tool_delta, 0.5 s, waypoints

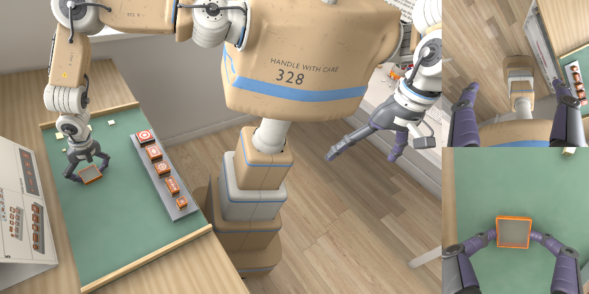R -310 750 508, -1 100 -1, 74 2 68, 50, tips 0 -37 138, 0 30 138. L 363 381 362, 0 100 0, -100 0 -10, 126, tips 0 75 146, 0 -74 147. Base. Camera 767, 11 74 67, 99 -15 0

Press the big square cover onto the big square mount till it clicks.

R500504505499500500484t500525490i500474487 L500501500 B500500500
